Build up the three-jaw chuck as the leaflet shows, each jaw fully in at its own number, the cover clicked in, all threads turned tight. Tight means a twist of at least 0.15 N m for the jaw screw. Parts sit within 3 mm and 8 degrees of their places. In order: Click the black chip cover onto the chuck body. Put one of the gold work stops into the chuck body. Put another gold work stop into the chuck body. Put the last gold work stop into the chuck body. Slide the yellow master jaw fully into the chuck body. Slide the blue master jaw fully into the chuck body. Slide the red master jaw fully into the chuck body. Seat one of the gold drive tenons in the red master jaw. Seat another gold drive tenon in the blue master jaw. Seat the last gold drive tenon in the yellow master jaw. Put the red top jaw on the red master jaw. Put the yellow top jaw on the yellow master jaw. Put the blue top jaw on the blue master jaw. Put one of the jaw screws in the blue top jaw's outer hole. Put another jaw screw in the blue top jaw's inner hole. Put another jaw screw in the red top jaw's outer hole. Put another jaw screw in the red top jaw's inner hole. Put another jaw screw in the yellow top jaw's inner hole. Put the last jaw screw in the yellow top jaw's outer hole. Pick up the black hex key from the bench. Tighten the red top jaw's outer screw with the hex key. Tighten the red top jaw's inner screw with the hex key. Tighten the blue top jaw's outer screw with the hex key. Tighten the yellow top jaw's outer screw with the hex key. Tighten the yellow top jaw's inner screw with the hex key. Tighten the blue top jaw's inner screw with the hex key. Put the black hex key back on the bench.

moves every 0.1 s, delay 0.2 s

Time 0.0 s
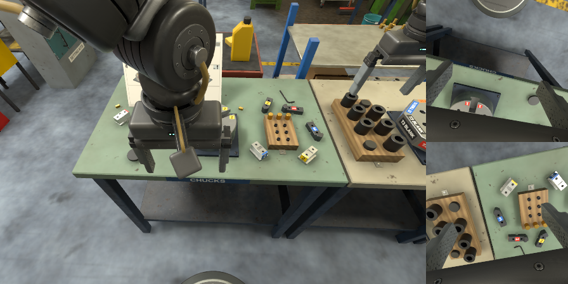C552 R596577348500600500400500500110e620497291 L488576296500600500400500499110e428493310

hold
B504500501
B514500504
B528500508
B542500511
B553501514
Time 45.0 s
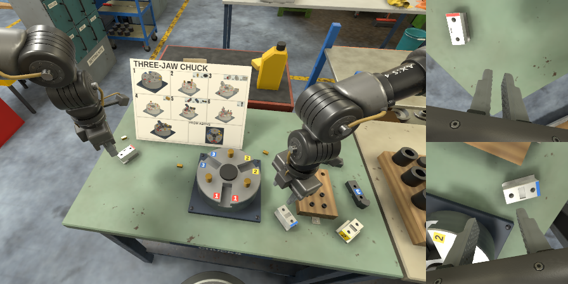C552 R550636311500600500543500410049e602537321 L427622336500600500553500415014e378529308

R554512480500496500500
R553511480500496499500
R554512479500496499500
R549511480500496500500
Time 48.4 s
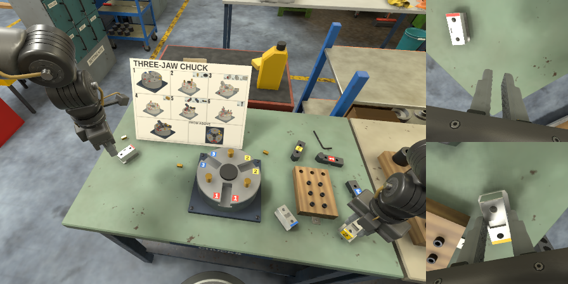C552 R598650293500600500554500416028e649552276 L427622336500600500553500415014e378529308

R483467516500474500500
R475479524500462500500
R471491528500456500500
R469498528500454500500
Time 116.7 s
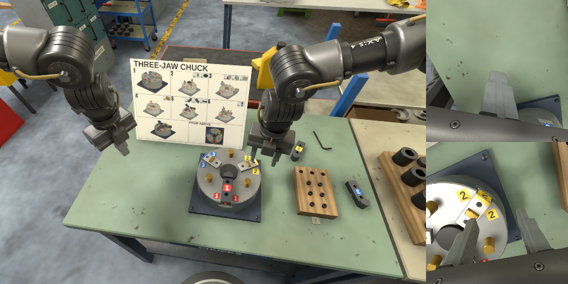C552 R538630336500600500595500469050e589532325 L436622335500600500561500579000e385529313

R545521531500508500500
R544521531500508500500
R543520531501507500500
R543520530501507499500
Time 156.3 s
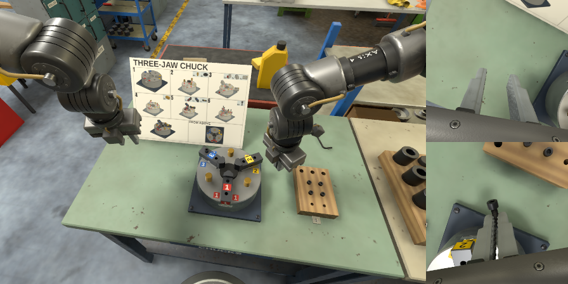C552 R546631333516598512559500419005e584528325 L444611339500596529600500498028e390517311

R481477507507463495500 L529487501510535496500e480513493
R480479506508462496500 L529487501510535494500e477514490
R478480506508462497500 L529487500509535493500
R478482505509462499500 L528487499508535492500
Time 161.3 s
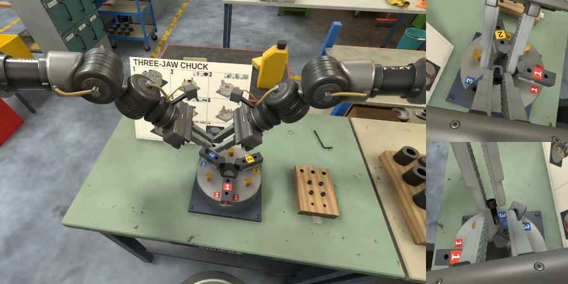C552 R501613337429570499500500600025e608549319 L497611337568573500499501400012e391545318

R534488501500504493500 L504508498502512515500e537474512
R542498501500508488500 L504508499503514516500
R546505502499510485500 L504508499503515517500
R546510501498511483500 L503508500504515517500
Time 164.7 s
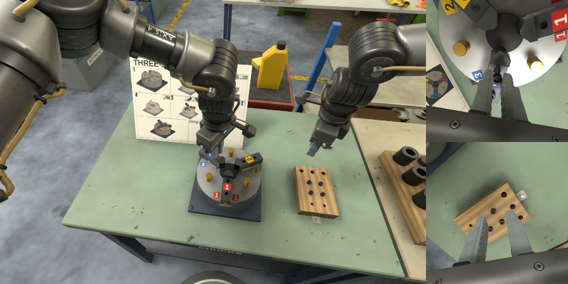C552 R570621338500600500551500586025e618528310 L501627338500600500439501421012e450525324

L500507500
L500505500
hold
hold
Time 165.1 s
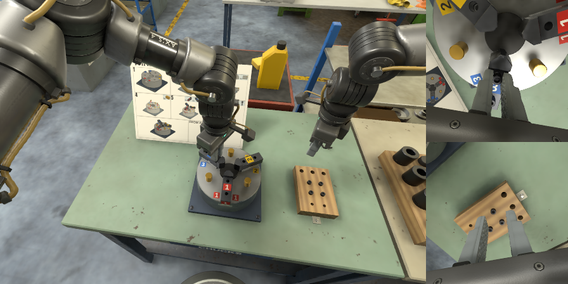C552 R570621338500600500551500586025e618528310 L501630338500600500439501421012e450527325

hold
L500502500500500500510
hold
hold
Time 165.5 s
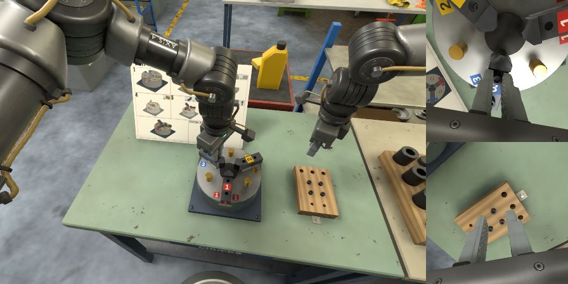C552 R570621338500600500551500586025e618528310 L501630338500600501439501421016e450527325

hold
R500500499500501500503 L500498499
R501505496500503500500 L500492499
R502511491500505500500 L497487500500499500500
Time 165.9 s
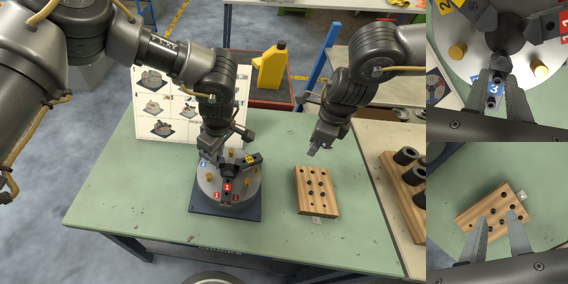C552 R570621338500600500551500586028e618528310 L501631338500600501439501421022e450527325

R504519485500508500500 L486486500500493500500
R506525480500511500500 L472488499500486500500
R507531475500515500500 L457491499500479500500
R507536471500517500500e510523496 L447494499499474500500
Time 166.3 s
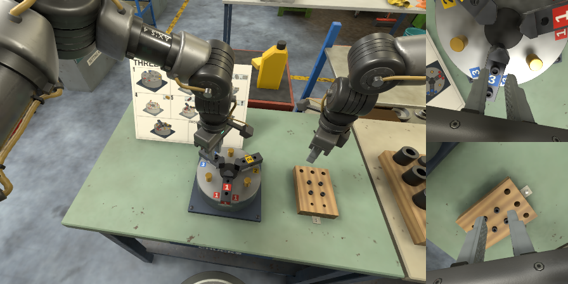C552 R571627333500600500560500580028e621533309 L496626338500600501446501416022e444524325

R507535472500517500500 L440496499499471500500
R506530476500514500500 L438495499499470500500
R505522482500511500500 L438495499500470500500
R504516487500507500500 L439495498500470501500e443494487
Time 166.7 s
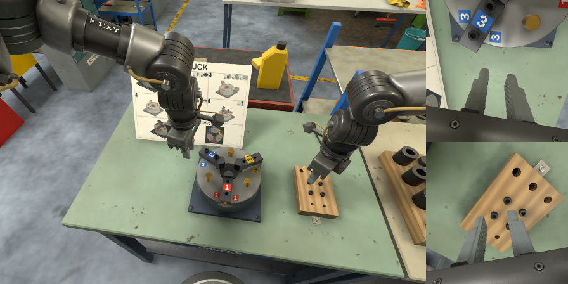C552 R574640323500600500576500566028e625541307 L475624337501600500480500402022e423523324

R502509493500504500500 L439495498500470501500
R500503497 L440495498500471501500
L446496499500474500500
L454497499500478500500
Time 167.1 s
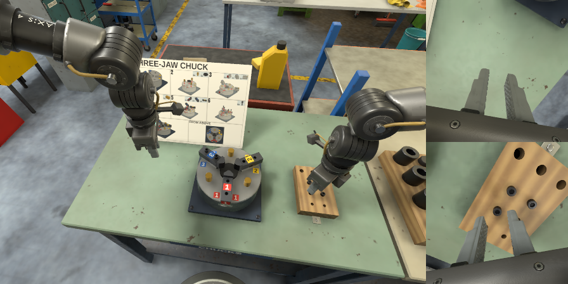C552 R575644319500600500580500560028e626545307 L451622337500600500519501402022e401521319

L466497499499483500500
R501500500 L476498499499487501500
L488499500
hold
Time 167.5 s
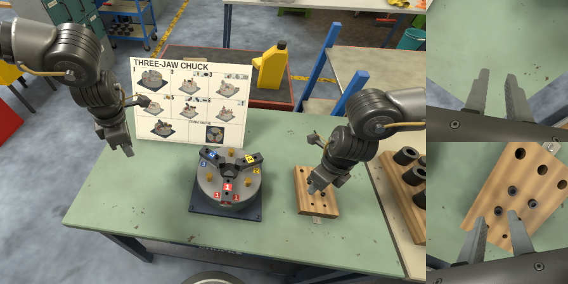C552 R575644319500600500580500560028e627545307 L437621336500600500543500410022e389522313

L499500500500500500500
hold
hold
R500504500501500500500
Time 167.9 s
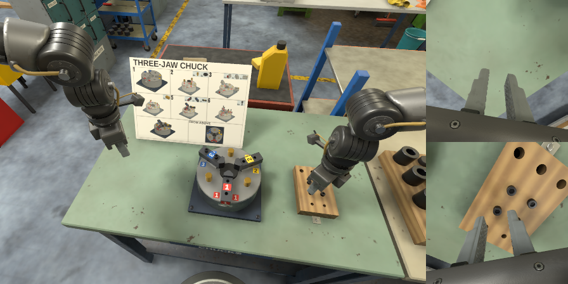C552 R575644319500600500580500560028e626545307 L435621336500600500545500411022e387522312

R500509500
R501513500
R501513500
R501513500
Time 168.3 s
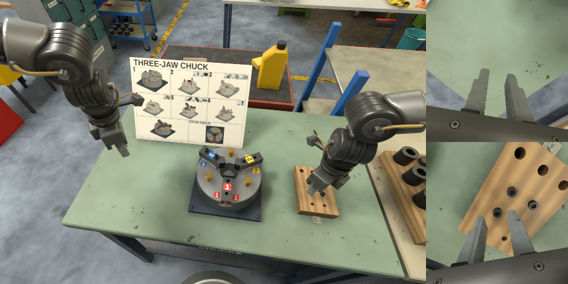C552 R575647319500600500580500560028e626547307 L435621336500600500545500411022e387522312

R500512500
R499508500
hold
hold
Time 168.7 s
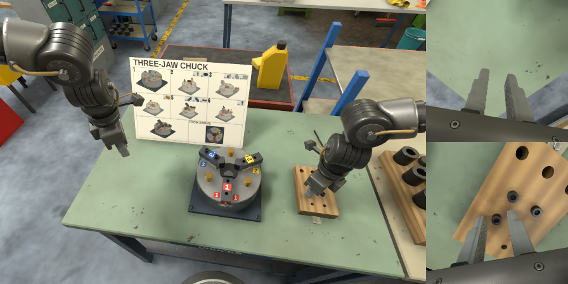C552 R576651319500600500580500560028e626550307 L435621336500600500545500411022e387522312

R500500500500500500472
hold
hold
hold
hold
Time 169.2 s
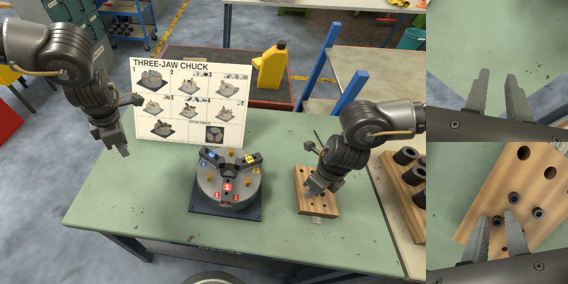C552 R575652319500600500580500560012e626550307 L435621336500600500545500411022e387522312

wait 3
R500493500
R500486500
R498476500
R493470498500498500500
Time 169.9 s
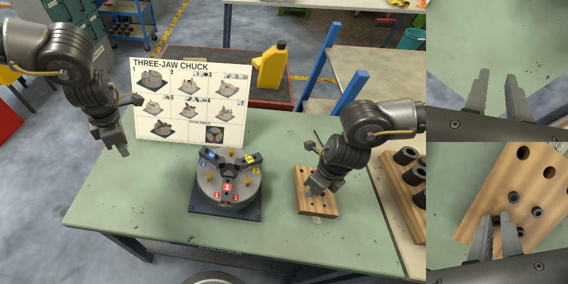C552 R575650320500600500580500560012e626549307 L435621336500600500545500411022e387522312

R477469496500492500500e483476512
R460473493500486500500e465477524
R447475492500483500500
R444474492500482500500 L499500501
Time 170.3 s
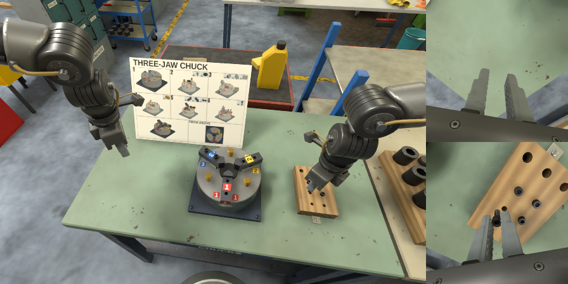C552 R567639318500600501574500567012e620540311 L435620336500600500545500411022e387522312

R443473492499481500500
R444474491499481500500
R443475491500481500500
R443478491500481500500e440479515
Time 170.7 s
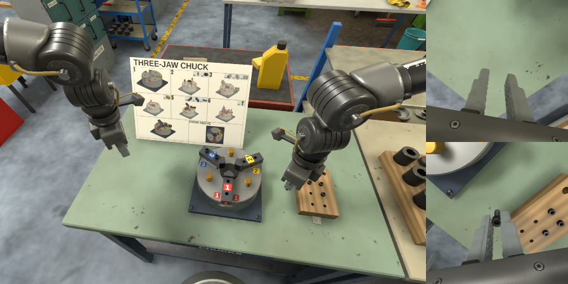C552 R546629315500600500555500583012e600532321 L436621336500600500545500411022e388522312

R441482491500480500500e436480511
R441487491499481500500
R446493492500482500500
R455498493500485500500
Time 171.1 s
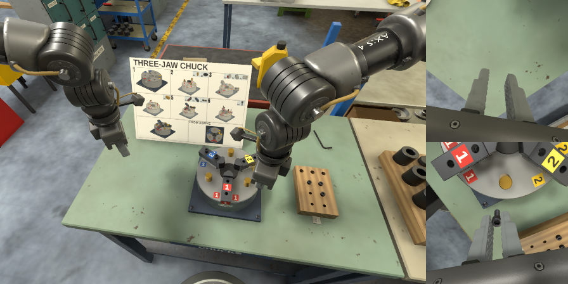C552 R524621311500600500532500595012e576525326 L436621336500600500545500411022e388522312

R466501495500489501500
R476502496500492501500
R487502498
R495501499500498500500
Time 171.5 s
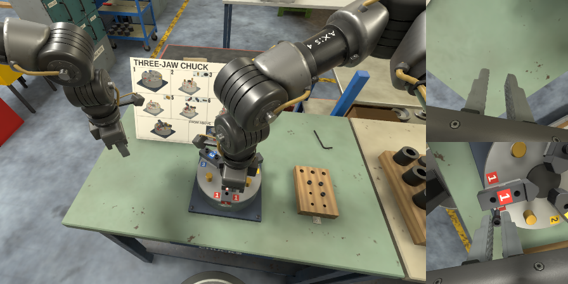C552 R510621309500600500517500599012e563525327 L436621336500600500545500411022e388522312

hold
hold
hold
hold
R501500500
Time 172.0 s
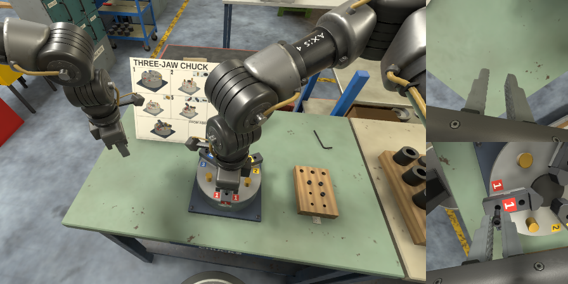C552 R508621309500600500514500599012e559526327 L436621336500600500545500411022e388522312

hold
R501500500
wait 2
R500502500
R500505500
R500508500
R500509500
R500512500500500501500
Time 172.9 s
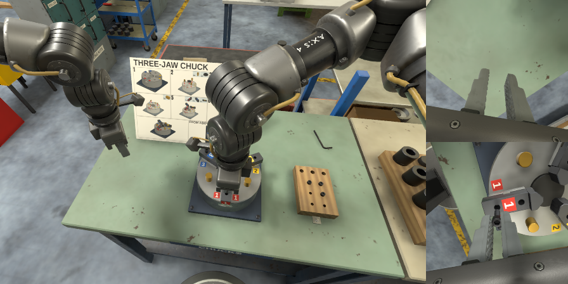C552 R508623309500600500514500599012e559527327 L436621336500600500545500411022e388522312

R500513500
R500513500
R500510500
R500508500
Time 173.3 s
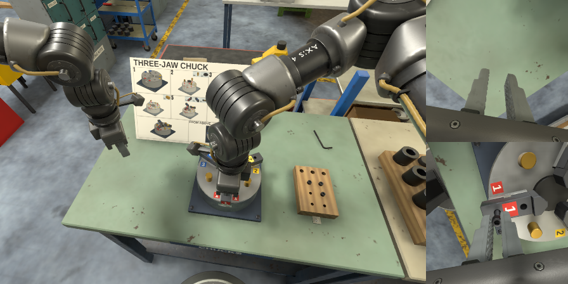C552 R508627309499600500514500599012e559531328 L436621336500600500545500411022e388522312

R500505500
hold
hold
R500502500500500500510
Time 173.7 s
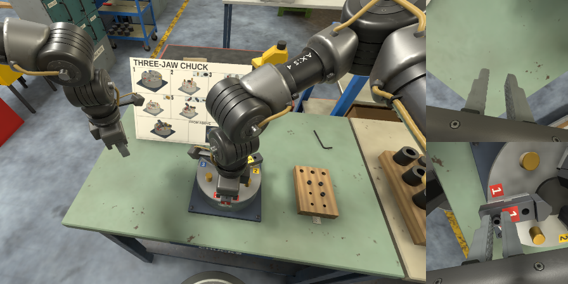C552 R508630309499600500514500599012e559533329 L436621336500600500545500411022e388522312

hold
hold
hold
R501496499
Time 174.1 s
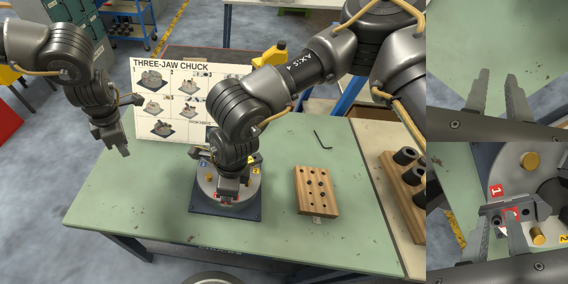C552 R508630309499600500514500599022e559534329 L436621336500600500545500411022e388522312

R501490499
R506486500500502500506
R516487502500506500500
R530491504500512500500e529489497
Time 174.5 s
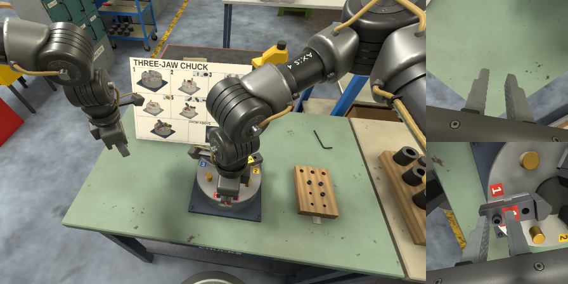C552 R508628309499600500514500599022e560531328 L436621336500600500545500411022e388522312

R544496505500517500500
R552501506500520500500
R554507505500521500500
R554511505500521499500
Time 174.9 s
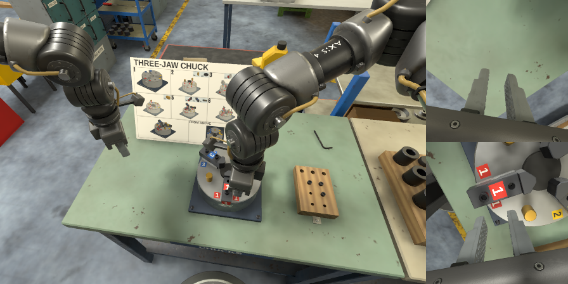C552 R518625310499600500528500596028e570529328 L436621336500600500545500411022e388522312

R552514506500521499500
R552516506500520500500
R551518506500520500500e553514482
R553518505500521500500e554514477
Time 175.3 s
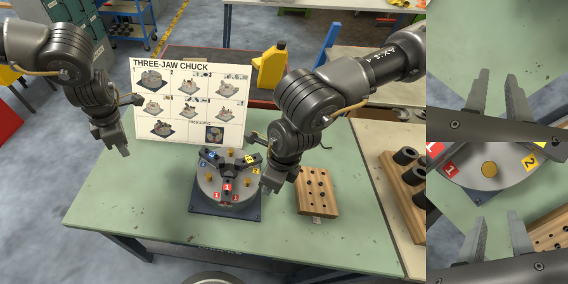C552 R538629313500600501553500585028e591532324 L436621336500600500545500411022e387522312

R552518506500521500500e551514474
R552518505500521500500e552515470
R551517506500520500500e546512469
R548516505500518499500
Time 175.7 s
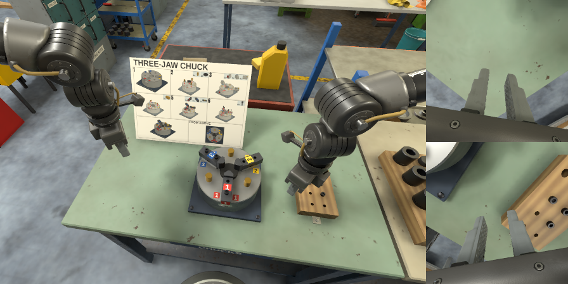C552 R561636315499600500577500564028e617539313 L436620336500600500545500411022e387522312

R542514505500516499500
R533511504500513500500
R525508503500510500500
R516505501500506500500
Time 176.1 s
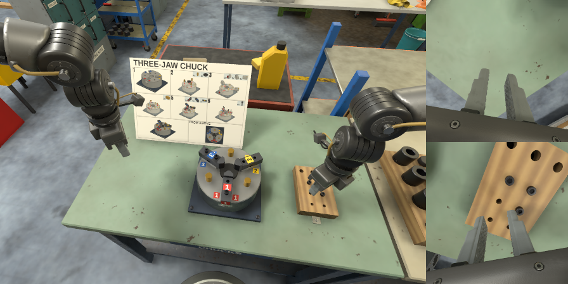C552 R579643317500600500590500544028e631544302 L435621336500600500545500411022e387522312

hold
hold
hold
hold
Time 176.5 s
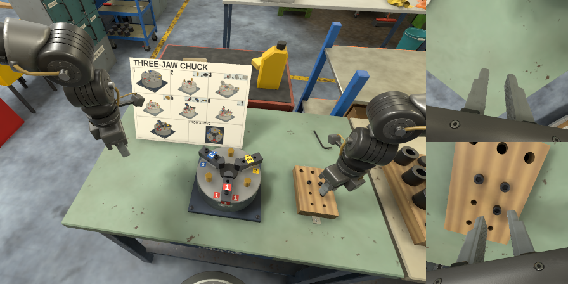C552 R584645318500600500593500537028e634545299 L435621336500600500545500411022e387522312

hold
hold
R499500500
hold
R499500500500501500500
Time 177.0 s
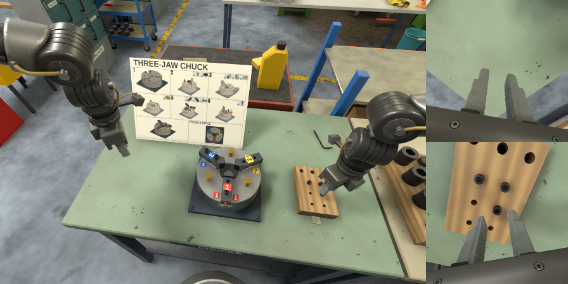C552 R584645318500600500593500538028e634545299 L436621336500600500545500411022e387522312

hold
hold
R501505500
R501509500
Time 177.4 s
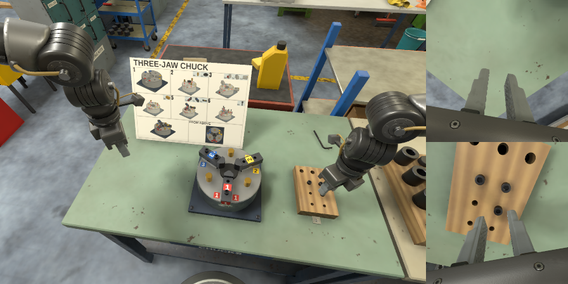C552 R584645318500600500593500537028e634545300 L436621336500600500545500411022e388522312

R501513500
R501513500
R501513500
R500512500
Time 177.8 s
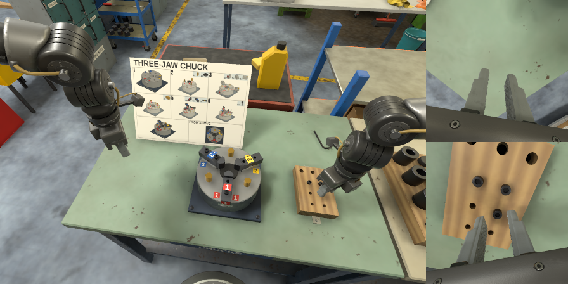C552 R584649318500600500593500537028e633548300 L436621336500600500545500411022e388522312

hold
R500503500
hold
R500500500501500500472
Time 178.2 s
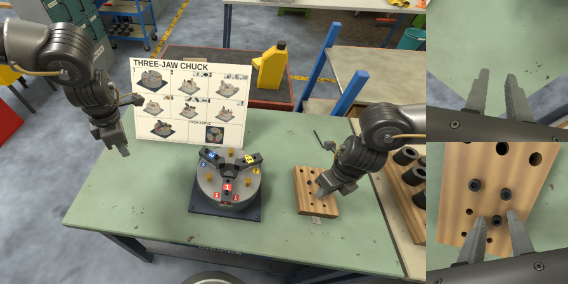C552 R585652318500600500593500537028e633550300 L436621336500600500545500411022e388522312

hold
hold
hold
hold
hold
